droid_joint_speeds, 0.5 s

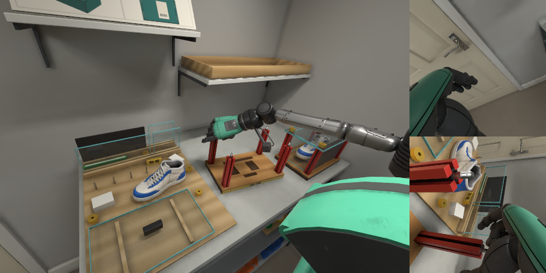R joints 81 100 -82 101 131 -38 -107, 498 -478 142, 63 -21 -75, 33 95 1, 49, tips 15 3 124, 15 90 126, 6 43 74, -10 40 66, -21 39 60. L joints 90 67 -38 116 79 -106 40, 445 286 371, 0 1 -100, -100 0 0, 96, tips 15 12 123, 21 -106 124, 4 -106 125, -13 -107 122, -28 -104 102. Torso joints 237. Base. Head -42 26. Camera 128 -61 491, 61 -60 -52, -66 -75 9

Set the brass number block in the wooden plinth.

[0.04, -0.29, 0.27, -0.20, -0.33, -0.26, 0.46, 0.49, 0.000, 0.000, 0.000, 0.000, 0.000, 0.000, 0.000, 0.000, 0.000, 0.000, 0.000, 0.000, 0.000, 0.000, 0.000, 0.00, 0.00, 0.00, -0.01, 0.00, 0.00, 0.00, 0.00, 0.000, 0.000, 0.000, 0.000, 0.000, 0.000, 0.000, 0.000, 0.000, 0.000, 0.000, 0.000, 0.000, 0.000, 0.000, 0.000, 0.000, 0.000, 0.000, 0.00, 0.00]
